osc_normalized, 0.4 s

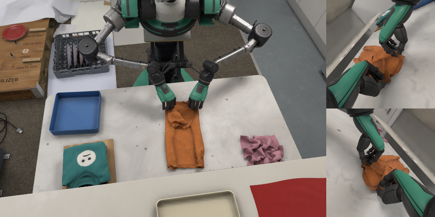R 523 -28 16, 7 4 -100, 85 53 8, 0, tips 17 47 121, 19 60 126, 4 54 123, -12 53 121, -28 54 110. L 530 92 16, 7 -4 -100, -83 55 -8, 0, tips 18 -44 122, 21 -59 126, 3 -57 125, -13 -51 122, -28 -53 109. Base. Camera 1217 -131 1093, -53 5 -85, 7 100 2

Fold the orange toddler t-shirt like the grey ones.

[-0.020, -0.022, 0.034, 0.000, 0.000, 0.000, 1.00, 0.000, 0.000, 0.000, 0.003, -0.007, -0.001, 0.000, 0.000, 0.000, 0.000, 0.000, 0.000, 0.000, 0.000, 0.000, -0.023, 0.019, 0.032, 0.000, 0.000, 0.000, 1.00, 0.000, 0.000, 0.000, 0.000, 0.000, 0.000, 0.000, 0.000, 0.000, 0.000, 0.000, 0.000, 0.000, 0.000, 0.000, 0.000, 0.000, 0.000]
